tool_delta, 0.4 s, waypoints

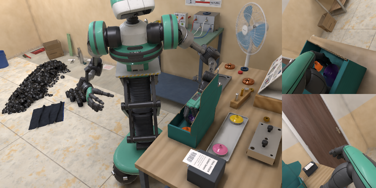R -222 617 883, 91 24 -33, -27 -25 -93, 96, tips 15 -12 123, 21 106 124, 4 106 125, -13 107 122, -28 104 102. L 212 766 879, 9 98 -18, 90 0 44, 57, tips 15 -10 124, 24 -82 125, 6 -81 125, -11 -43 56, -22 -41 51. Base. Camera 1651, -5 56 83, 100 9 0

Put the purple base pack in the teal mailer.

R500500500 L503500512500500500485t500482498i499509499m500509498r500500500l500500500 B500500500
